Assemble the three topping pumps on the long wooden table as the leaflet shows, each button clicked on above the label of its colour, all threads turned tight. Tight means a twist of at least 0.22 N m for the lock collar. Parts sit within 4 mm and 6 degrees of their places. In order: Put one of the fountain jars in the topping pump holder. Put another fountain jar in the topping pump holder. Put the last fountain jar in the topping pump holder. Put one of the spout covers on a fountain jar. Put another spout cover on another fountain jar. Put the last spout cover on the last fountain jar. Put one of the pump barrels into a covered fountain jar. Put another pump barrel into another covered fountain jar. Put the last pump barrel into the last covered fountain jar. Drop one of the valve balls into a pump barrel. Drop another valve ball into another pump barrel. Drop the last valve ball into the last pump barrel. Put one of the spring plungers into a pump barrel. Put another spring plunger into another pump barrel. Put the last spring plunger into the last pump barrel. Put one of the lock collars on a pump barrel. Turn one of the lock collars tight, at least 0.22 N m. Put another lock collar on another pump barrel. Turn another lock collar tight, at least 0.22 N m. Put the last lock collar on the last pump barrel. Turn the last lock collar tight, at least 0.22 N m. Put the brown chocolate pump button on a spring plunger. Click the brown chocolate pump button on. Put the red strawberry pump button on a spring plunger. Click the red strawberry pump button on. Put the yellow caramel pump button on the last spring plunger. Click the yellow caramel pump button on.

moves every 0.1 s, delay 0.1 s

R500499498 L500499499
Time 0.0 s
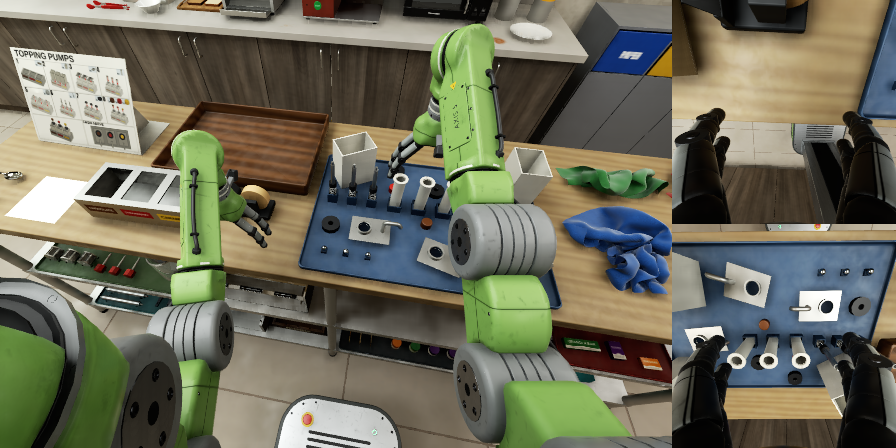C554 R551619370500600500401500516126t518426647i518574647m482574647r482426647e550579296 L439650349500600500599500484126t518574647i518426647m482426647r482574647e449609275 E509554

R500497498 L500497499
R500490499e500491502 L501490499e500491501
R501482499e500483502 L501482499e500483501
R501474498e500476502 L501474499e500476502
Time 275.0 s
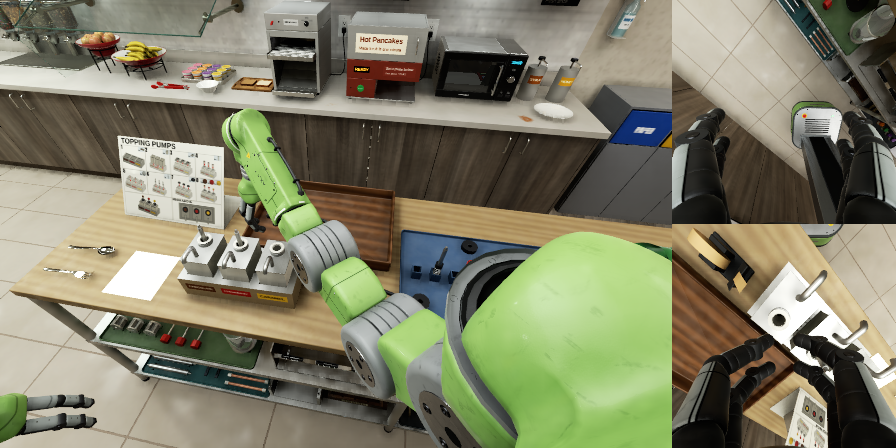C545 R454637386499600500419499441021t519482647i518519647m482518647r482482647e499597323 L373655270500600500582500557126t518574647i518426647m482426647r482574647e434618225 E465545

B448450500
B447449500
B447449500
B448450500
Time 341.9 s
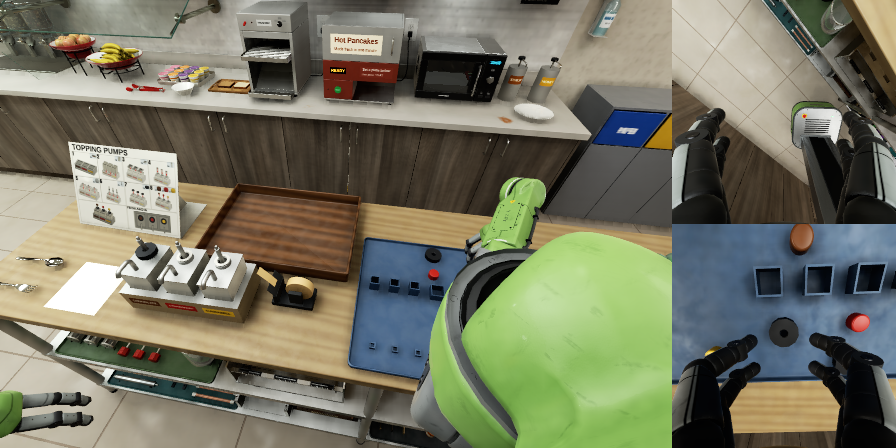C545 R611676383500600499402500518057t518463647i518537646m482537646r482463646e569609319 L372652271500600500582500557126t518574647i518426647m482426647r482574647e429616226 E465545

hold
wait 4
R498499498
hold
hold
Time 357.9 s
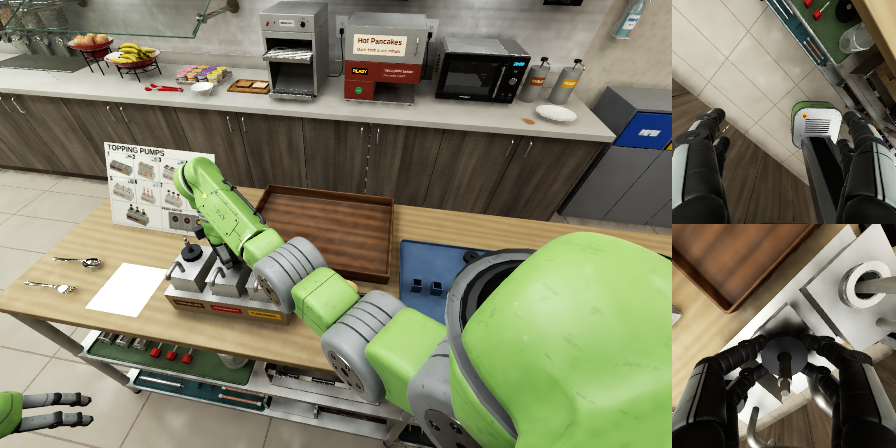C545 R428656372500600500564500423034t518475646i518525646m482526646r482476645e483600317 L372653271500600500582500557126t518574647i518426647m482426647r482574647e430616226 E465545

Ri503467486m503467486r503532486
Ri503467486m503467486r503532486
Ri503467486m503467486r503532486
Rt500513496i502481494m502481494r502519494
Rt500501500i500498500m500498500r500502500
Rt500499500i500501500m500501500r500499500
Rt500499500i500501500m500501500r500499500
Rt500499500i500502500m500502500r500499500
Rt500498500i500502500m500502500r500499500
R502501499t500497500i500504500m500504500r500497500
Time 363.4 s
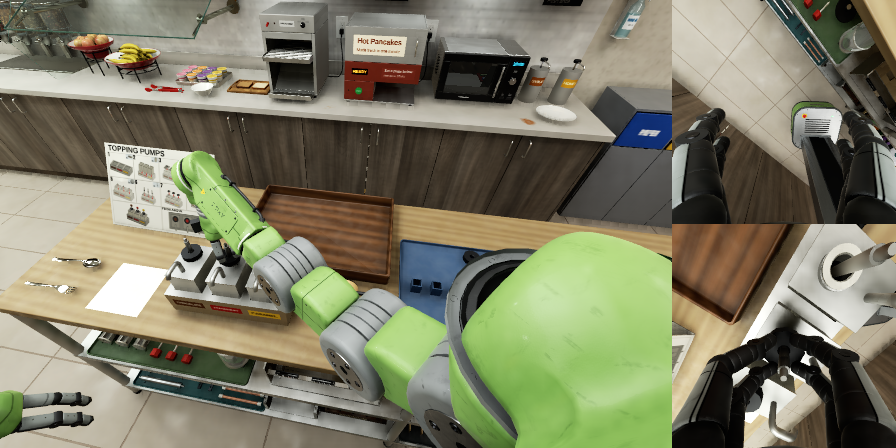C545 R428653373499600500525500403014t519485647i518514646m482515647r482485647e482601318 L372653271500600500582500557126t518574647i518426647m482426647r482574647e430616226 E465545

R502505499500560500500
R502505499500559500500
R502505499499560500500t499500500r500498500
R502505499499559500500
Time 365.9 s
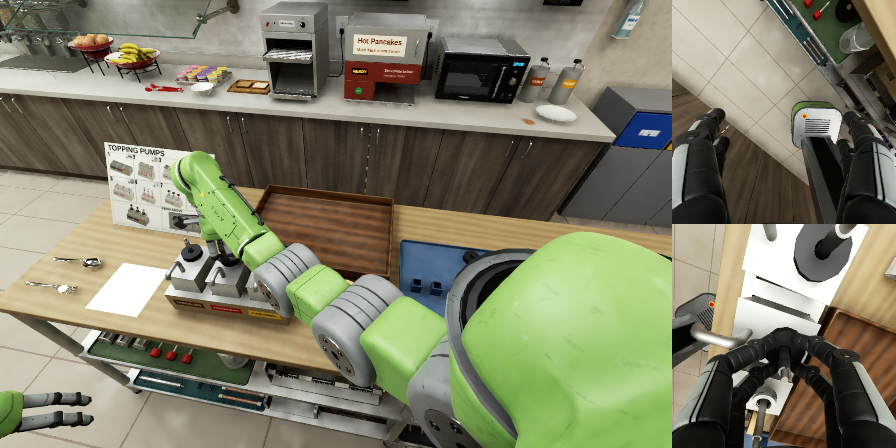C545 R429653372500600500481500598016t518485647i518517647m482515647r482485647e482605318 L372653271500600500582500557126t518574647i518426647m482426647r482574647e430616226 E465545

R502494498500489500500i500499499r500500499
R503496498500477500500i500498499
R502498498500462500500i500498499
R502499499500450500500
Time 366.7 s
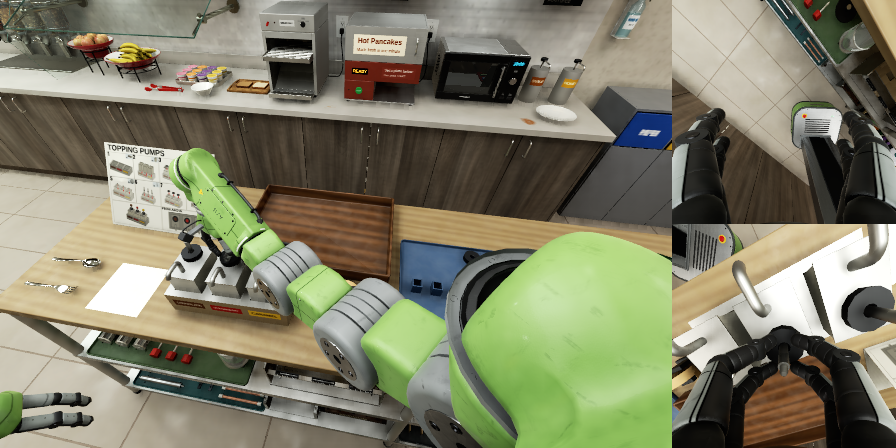C545 R428651372500600500407500536015t518485647i518516647m482515647r482485647e482604318 L372653271500600500582500557126t518574647i518426647m482426647r482574647e430616226 E465545

R502499498500443500500
R502499499500443500500
R502500499500443500500
R502500499500443500500
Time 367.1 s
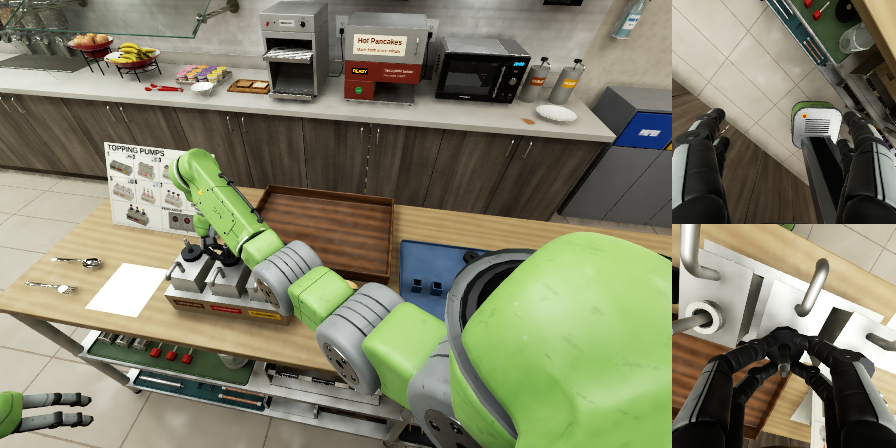C545 R429651372500600500409500458015t518485647i518516647m482515647r482485647e482603318 L372653271500600500582500557126t518574647i518426647m482426647r482574647e430616226 E465545

R501499499500443500500
R501499499500443500500
R501499499500442500500
R502500499500443501500
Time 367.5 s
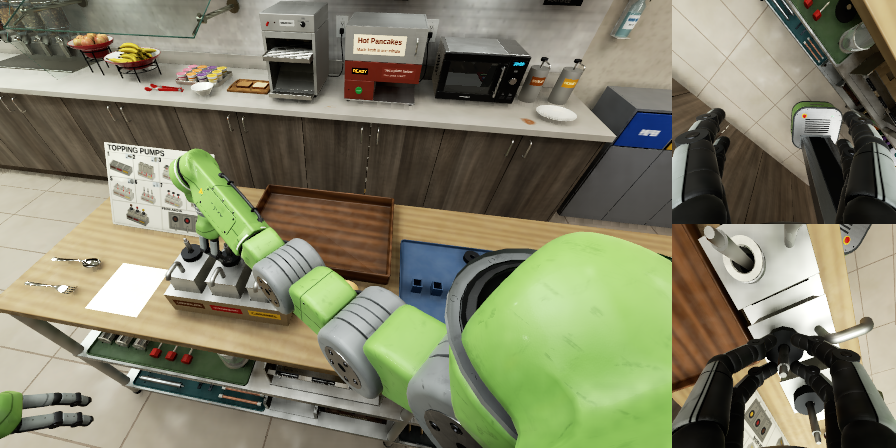C545 R428651372500600500468500405015t518485647i518516647m482515647r482485647e482601317 L372653271500600500582500557126t518574647i518426647m482426647r482574647e430616226 E465545

R502500499500443501500
R502500499500443500500
R502499499500443500500
R501499499500443500500
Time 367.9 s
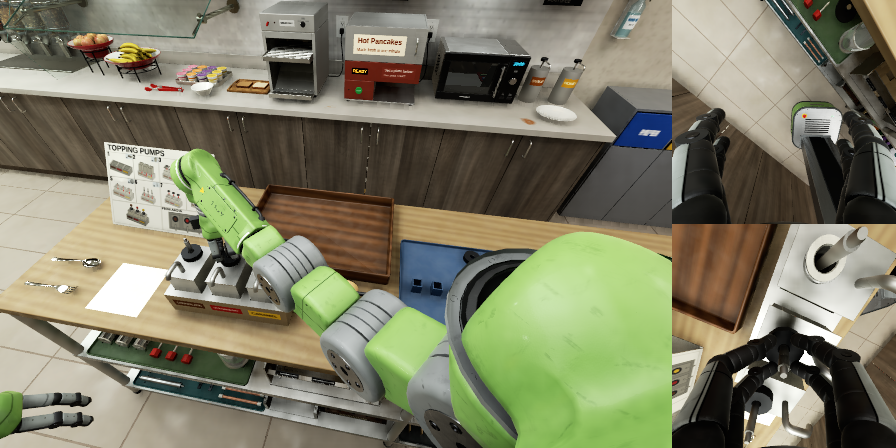C545 R428652372500600500547500412015t518485647i518516647m482515647r482485647e482598317 L372653271500600500582500557126t518574647i518426647m482426647r482574647e430616226 E465545

R502499499501443500500
R501499499500443501500
R502500499500443501500
R502500499500443500500
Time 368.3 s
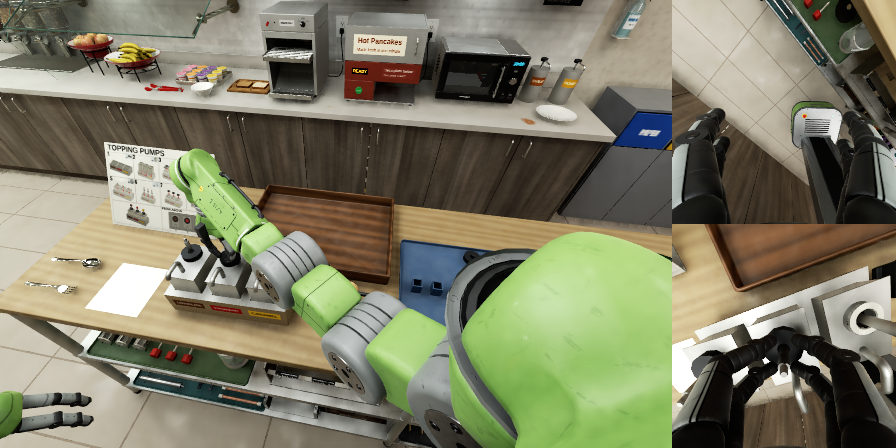C545 R428652372500600499596500473015t518485647i518516647m482515647r482485647e483596317 L372653271500600500582500557126t518574647i518426647m482426647r482574647e430616226 E465545

R502500499500442500500
R501499499500443500500
R502499499500443500500
R501499499500445501500
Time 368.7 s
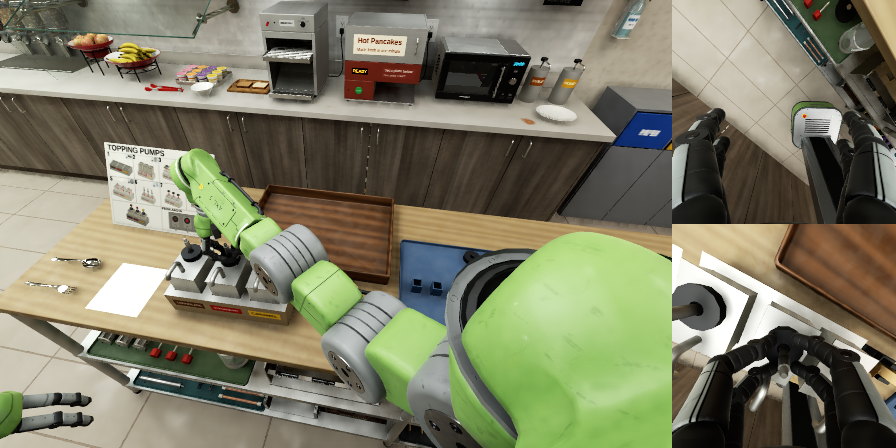C545 R429652372501600499586500552015t518485647i518516647m482515647r482485647e483592317 L372653271500600500582500557126t518574647i518426647m482426647r482574647e430616226 E465545

R502499499500454501500
R502500499500466500500
R502503499500481500500
R501505499
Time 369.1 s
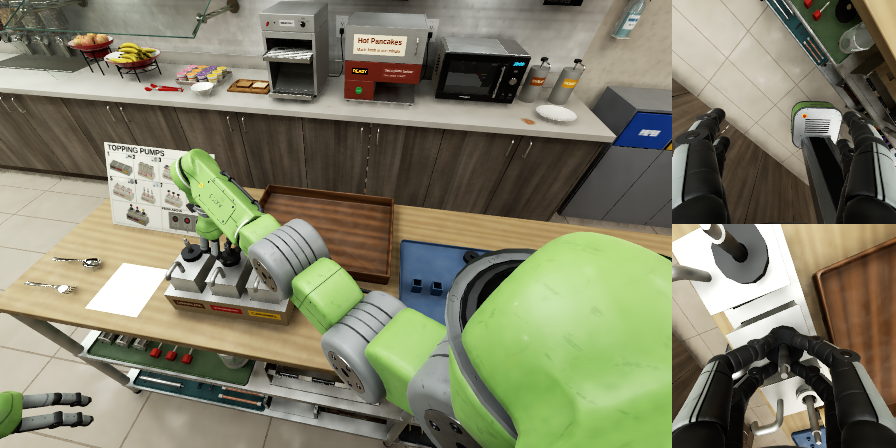C545 R429652372501600500542500591015t518485647i518516647m482515647r482485647e483589317 L372653271500600500582500557126t518574647i518426647m482426647r482574647e430616226 E465545

R502505499
R502505499500502500500
R502505499500512500500t501500500m500501500
R502505499500525500500
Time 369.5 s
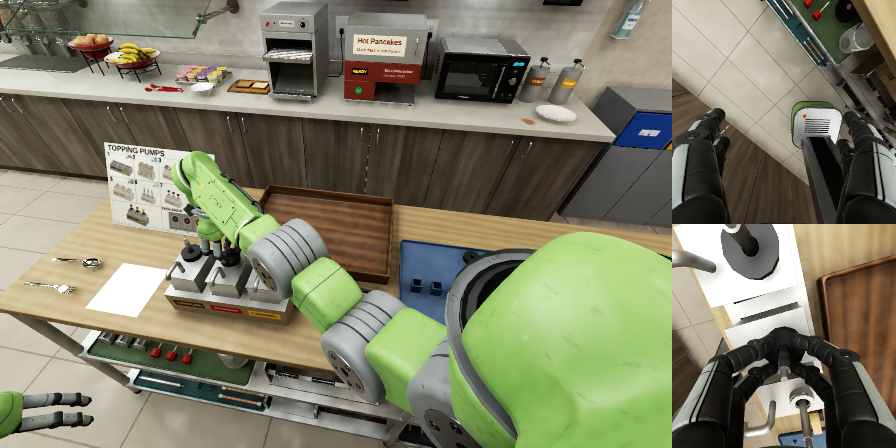C545 R428653373500600500542500591014t518485647i518515646m482514646r482485646e482590318 L372653271500600500582500557126t518574647i518426647m482426647r482574647e430616226 E465545

R502505499500540500500
R502505499500552500500
R502505499499558500500
R502505499499559500500m500501501r500500501
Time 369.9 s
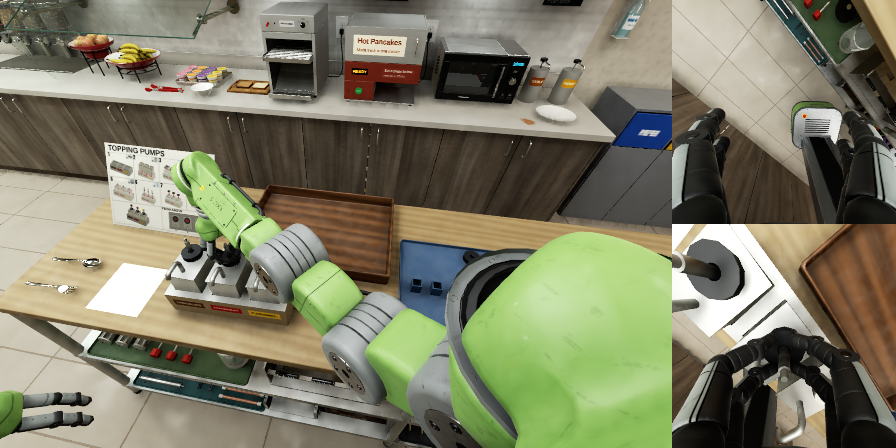C545 R428653373499600500585500553014t519485646i518515646m482515646r482485646e483594318 L372653271500600500582500557126t518574647i518426647m482426647r482574647e430616226 E465545

R502505499499559499500i500500501
R502505499500560499500
R502505499500560499500
R502505499500559500500i500501501
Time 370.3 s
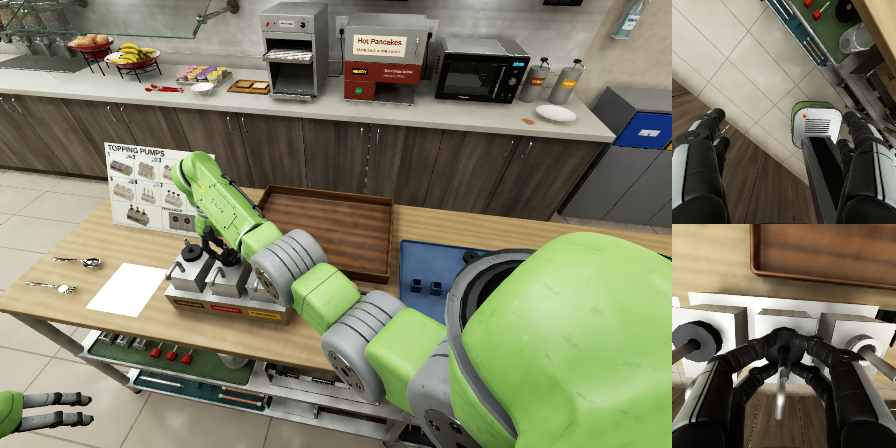C545 R428653373500600500596500473013t519485647i518514646m482515646r482486647e482597318 L372653271500600500582500557126t518574647i518426647m482426647r482574647e430616226 E465545

R502505499500559500500
R502505499500559500500
R502505499499560500500i500502501r500498501
R502505499499559500500
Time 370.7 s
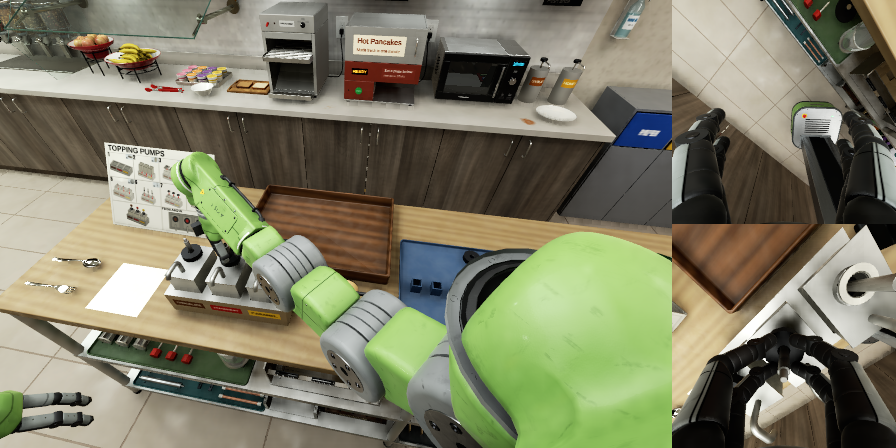C545 R428653373499600501547501412013t519485647i518514646m482515647r482486647e482601318 L372653271500600500582500557126t518574647i518426647m482426647r482574647e430616226 E465545

R502505499500560500500i500503501
R502505499500559499500t499500500
R502505499499559500500i500503501r500497500
R502505499499560500500
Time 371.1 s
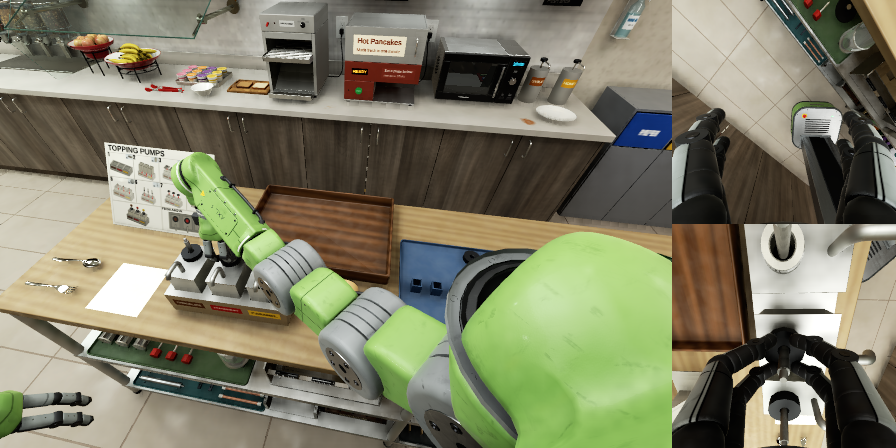C545 R428653373500600501467500406013t518485647i518514646m482515647r482486647e482603318 L372653271500600500582500557126t518574647i518426647m482426647r482574647e430616226 E465545

R502505499500560500500i500504501
R502505499500560499500
R502505499499559499500
R502505499499559500500
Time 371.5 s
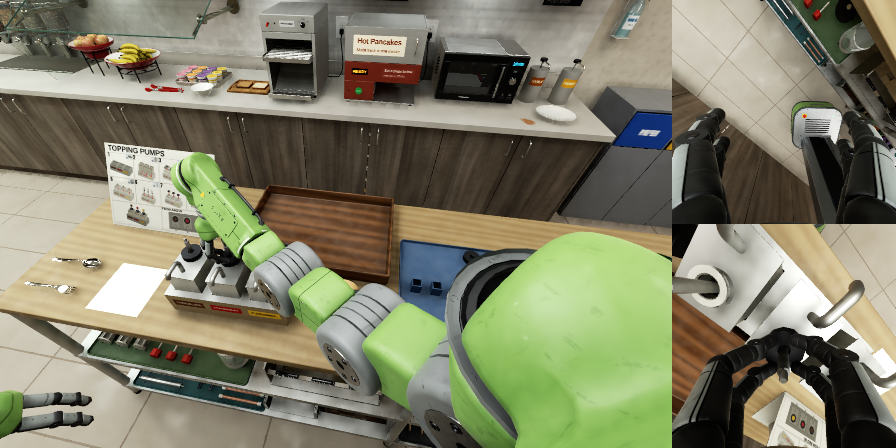C545 R428653373500600501408500461013t518485646i518514646m482515647r482484646e481604318 L372653271500600500582500557126t518574647i518426647m482426647r482574647e430616226 E465545

R503505499500559500500t501500501m500500501
R503505499500559500500i500504502r500500501
R502505499499559500500
R502505499499560500500t500499500i500503501r500501500
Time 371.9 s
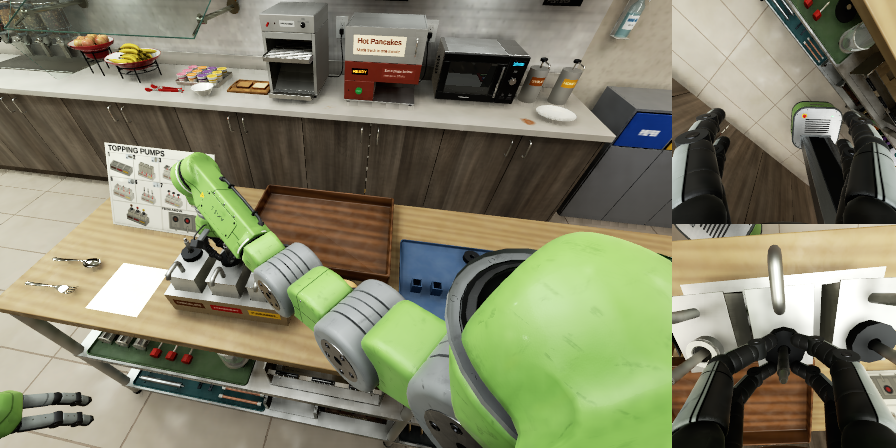C545 R428653373500600501408500540014t519486647i518515647m482515647r482484647e481605319 L372653271500600500582500557126t518574647i518426647m482426647r482574647e430616226 E465545

R502505498499560500500
R502505498500558500500r500502500
R502505498499548500500
R503505498499535500500m500501500
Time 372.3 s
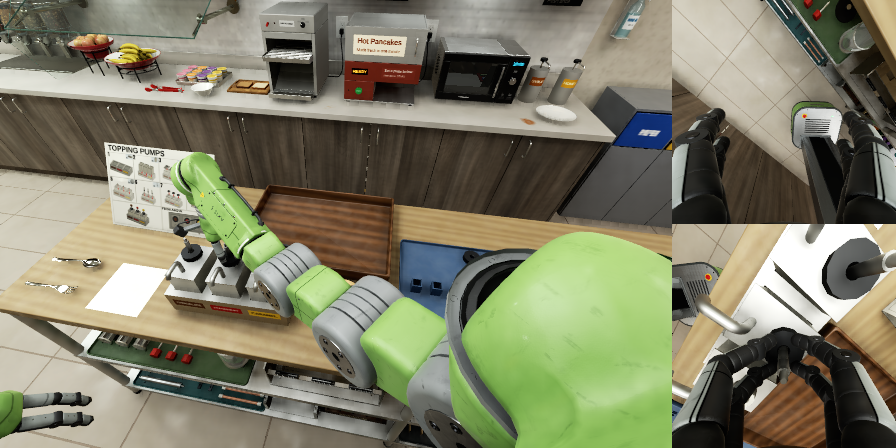C545 R428653373500600501465499594015t519485647i518516647m482515647r482484647e481606318 L372653271500600500582500557126t518574647i518426647m482426647r482574647e430616226 E465545

R503505499499520500500i500502501
Rr500501500
Ri500501501
hold
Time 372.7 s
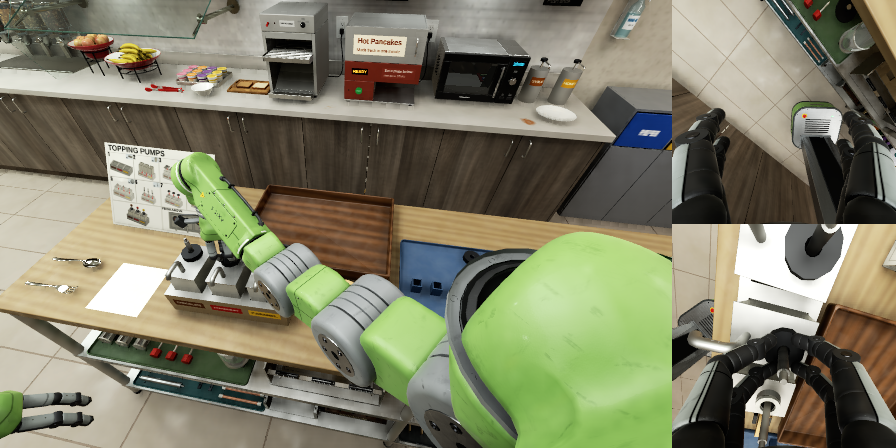C545 R428653373500600500488500599015t519485647i518516647m482515647r482485647e481606319 L372653271500600500582500557126t518574647i518426647m482426647r482574647e430616226 E465545

hold
R503501498t500495500i500507501m500506500r500494500
R503496498t500489500i500515500m500513500r500486500
R503492499t500484500i500522500m500519500r500481500
R502489499500499500500t500487500i500518499m500514500
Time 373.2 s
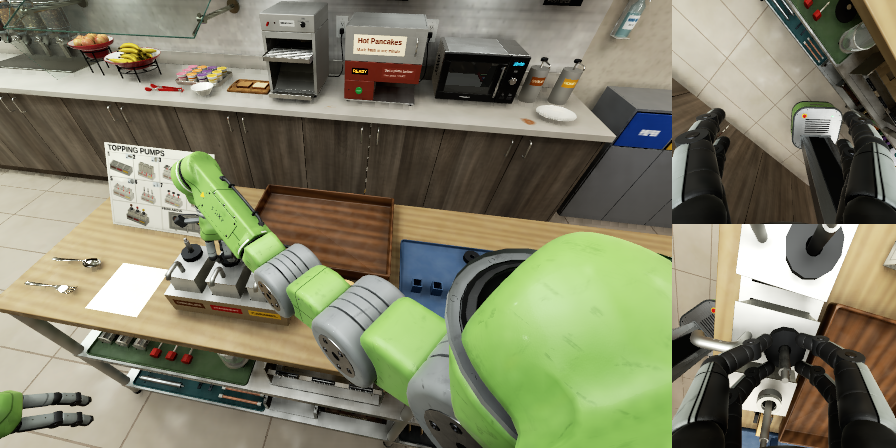C545 R429652372500600500488500599038t519474647i518528647m482526647r482474647e482605318 L372653271500600500582500557126t518574647i518426647m482426647r482574647e430616226 E465545

R502491498500490500500i500507499m500507500r500492500
R502494498500477500500i500499500r500498500
R502497499500462500500i500497500
R502499499500451500500
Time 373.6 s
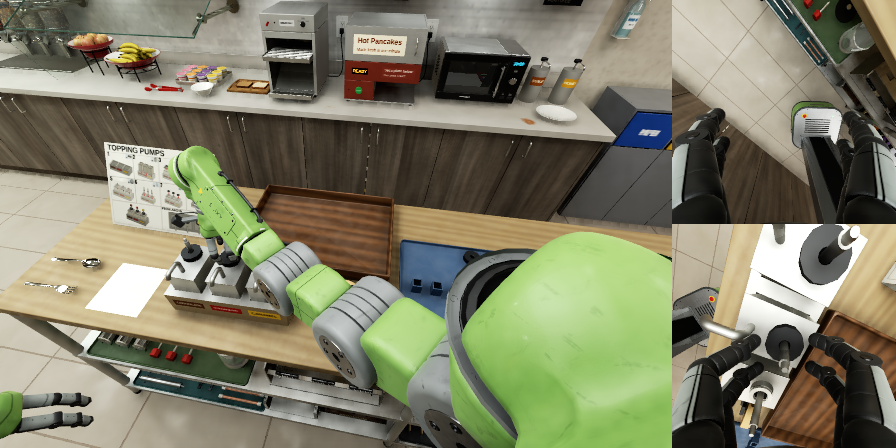C545 R429650372500600500460500592051t519467647i518534647m482533647r482467647e481604318 L372653271500600500582500557126t518574647i518426647m482426647r482574647e430616226 E465545

R501500499500445500500
R501501499500443500500i500499500
R502500499500443500500
R502500499500445500500
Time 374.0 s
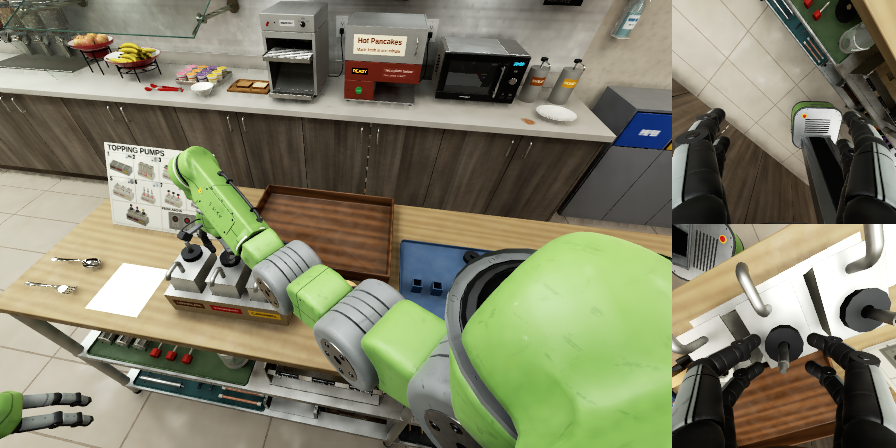C545 R429650372500600500406500535050t519467647i518533647m482533647r482467647e482603318 L372653271500600500582500557126t518574647i518426647m482426647r482574647e430616226 E465545

R502500499500455500500
R502501499500466500500
R502506499500482500500
R502513499500493500500
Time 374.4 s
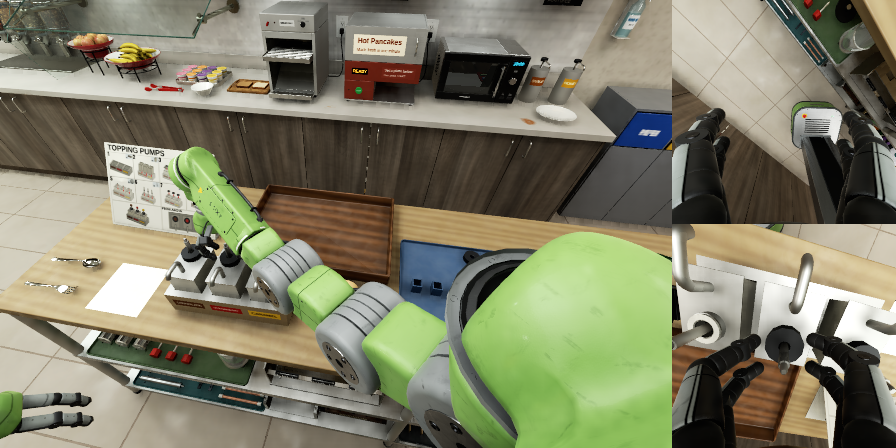C545 R428651372500600500401500488050t519467647i518533647m482533647r482467647e482603318 L372653271500600500582500557126t518574647i518426647m482426647r482574647e430616226 E465545

R502517499
R501515499
R501509499
hold
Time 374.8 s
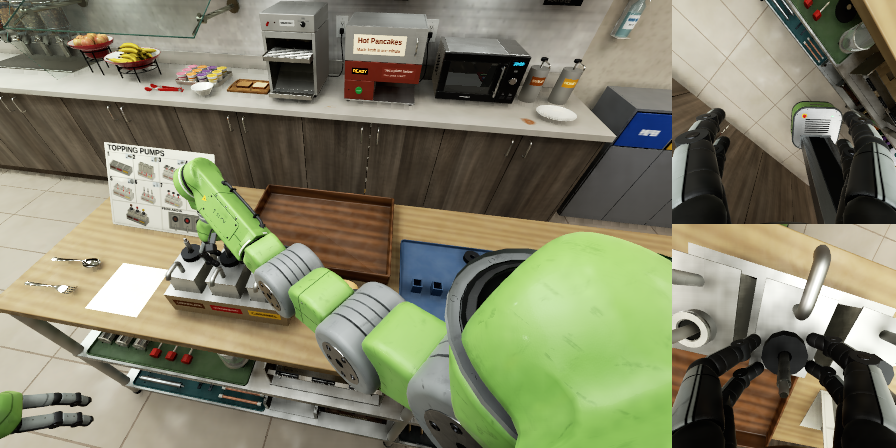C545 R428657372501600500401501485050t519467647i518533647m482533647r482467647e482605317 L372653271500600500582500557126t518574647i518426647m482426647r482574647e430616226 E465545

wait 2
Rt500506500i500494500m500494500r500506500
Rt500511500i500489500m500489500r500511500
R502499499t500506498i500491498m500491498r500509498
Rt500502500i500498500m500498500r500502500
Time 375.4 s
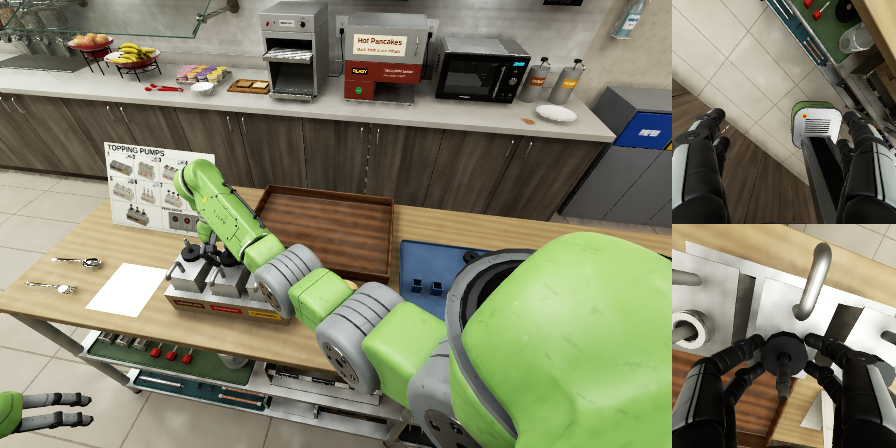C545 R428657372500600500401500485039t519473647i518528647m482528647r482472647e482605317 L372653271500600500582500557126t518574647i518426647m482426647r482574647e430616226 E465545

Rt500510497i500485496m500485496r500515496
Rt500520494i500473490m500473490r500527490
Rt500525490i500465485m500465485r500535485
hold
Rt499522491
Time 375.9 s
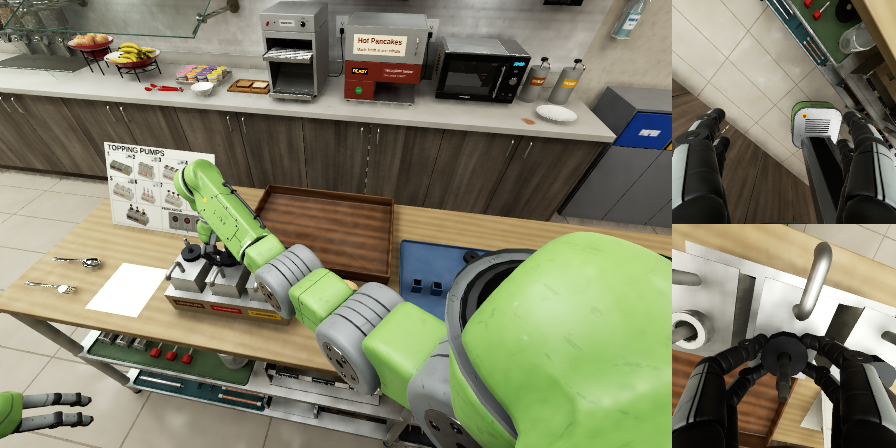C545 R429658372500600500401500485034t519476646i518526646m482526646r482475646e482605317 L372653271500600500582500557126t518574647i518426647m482426647r482574647e430616225 E465545

Rr500532486
R502498499500503500500
R502499499500509500500
R502500499501516500500
